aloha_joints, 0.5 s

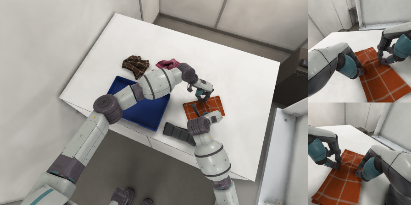R joints 69 34 -44 108 12 -99 101, 796 -195 839, 28 20 -94, 58 -82 0, 0, tips 23 48 152, 25 69 154, 9 56 79. L joints 100 11 -72 53 96 -59 -18, 881 -136 837, -29 -19 -94, -57 82 0, 0, tips 24 -45 153, 25 -65 155, 9 -56 79. Torso joints 406. Base. Camera 404 -83 1847, 30 20 -93, 45 -89 -4
[1.749, 0.185, -1.255, 0.918, 1.682, -1.038, -0.314, 0.00, 0.024, -0.045, 0.153, 0.025, -0.065, 0.155, 0.009, -0.056, 0.079, 1.203, 0.598, -0.762, 1.890, 0.208, -1.729, 1.756, 0.00, 0.023, 0.048, 0.152, 0.025, 0.069, 0.154, 0.009, 0.056, 0.079, 0.406, 0.000, 0.000, 0.000]

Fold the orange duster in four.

[1.791, 0.206, -1.271, 0.954, 1.693, -1.048, -0.255, 0.00, 0.024, -0.068, 0.145, 0.030, -0.042, 0.145, 0.009, -0.056, 0.079, 1.240, 0.595, -0.737, 1.902, 0.250, -1.751, 1.707, 0.00, 0.022, 0.055, 0.150, 0.026, 0.064, 0.151, 0.009, 0.056, 0.078, 0.405, 0.000, 0.000, 0.000]
